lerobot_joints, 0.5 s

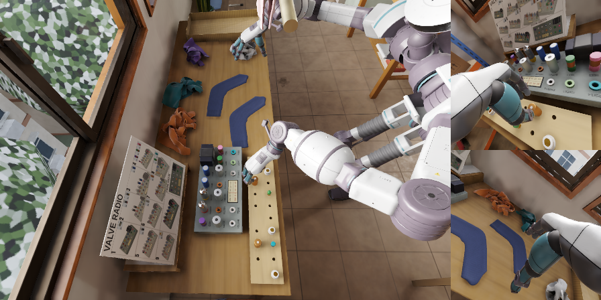R joints 88 58 -39 119 -123 92 -135, 708 -294 1052, 0 0 -100, 100 0 0, 119, tips 21 -14 152, 30 130 154, 6 130 155. L joints 136 54 -118 115 54 -79 105, 741 296 910, 1 0 -100, -79 -61 -1, 37, tips 21 -29 153, 34 -86 155, 9 -86 154. Torso joints 397. Base. Camera 817 735 1867, 4 -51 -86, -100 4 -7
{"right_j1.pos": 87.6, "right_j2.pos": 58.2, "right_j3.pos": -39.1, "right_j4.pos": 119.2, "right_j5.pos": -123.0, "right_j6.pos": 92.1, "right_j7.pos": -135.2, "right_grip.pos": 100, "right_thumb_x.pos": 21.3, "right_thumb_y.pos": -13.6, "right_thumb_z.pos": 151.9, "right_index_x.pos": 30.0, "right_index_y.pos": 129.6, "right_index_z.pos": 153.6, "right_middle_x.pos": 5.7, "right_middle_y.pos": 130.3, "right_middle_z.pos": 154.5, "left_j1.pos": 135.5, "left_j2.pos": 54.1, "left_j3.pos": -117.7, "left_j4.pos": 114.5, "left_j5.pos": 53.8, "left_j6.pos": -79.2, "left_j7.pos": 105.2, "left_grip.pos": 31, "left_thumb_x.pos": 21.2, "left_thumb_y.pos": -29.3, "left_thumb_z.pos": 153.3, "left_index_x.pos": 33.7, "left_index_y.pos": -86.3, "left_index_z.pos": 154.7, "left_middle_x.pos": 9.1, "left_middle_y.pos": -86.2, "left_middle_z.pos": 154.5, "t1.pos": 396.7, "forward.pos": 0.0, "left.pos": 0.0, "turn_left.pos": 0.0}

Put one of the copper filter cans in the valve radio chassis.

{"right_j1.pos": 87.5, "right_j2.pos": 58.2, "right_j3.pos": -39.1, "right_j4.pos": 119.2, "right_j5.pos": -123.1, "right_j6.pos": 92.1, "right_j7.pos": -135.2, "right_grip.pos": 100, "right_thumb_x.pos": 21.2, "right_thumb_y.pos": -13.5, "right_thumb_z.pos": 151.9, "right_index_x.pos": 30.0, "right_index_y.pos": 129.5, "right_index_z.pos": 153.6, "right_middle_x.pos": 5.7, "right_middle_y.pos": 130.2, "right_middle_z.pos": 154.5, "left_j1.pos": 134.6, "left_j2.pos": 54.1, "left_j3.pos": -118.2, "left_j4.pos": 114.6, "left_j5.pos": 53.2, "left_j6.pos": -78.7, "left_j7.pos": 105.8, "left_grip.pos": 31, "left_thumb_x.pos": 21.1, "left_thumb_y.pos": -28.9, "left_thumb_z.pos": 153.3, "left_index_x.pos": 33.7, "left_index_y.pos": -86.2, "left_index_z.pos": 154.7, "left_middle_x.pos": 9.1, "left_middle_y.pos": -86.9, "left_middle_z.pos": 154.6, "t1.pos": 397.3, "forward.pos": 0.0, "left.pos": 0.2, "turn_left.pos": 0.0}
